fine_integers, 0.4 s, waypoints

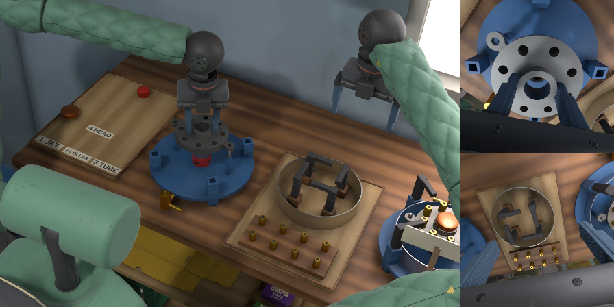R 678 -298 257, 0 0 -100, 0 -100 0, 110. L 593 41 138, 0 0 -100, 53 -85 0, 49. Camera -453 -546 1188, 65 32 -69, 47 -88 4
67762,-29821,25738,-31407,0,33,11000,59275,4079,13814,-30207,-8610,-35,4936

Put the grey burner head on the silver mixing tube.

67763,-29805,25739,-31419,2,14,11000,59239,4017,12803,-30209,-8614,-33,3932
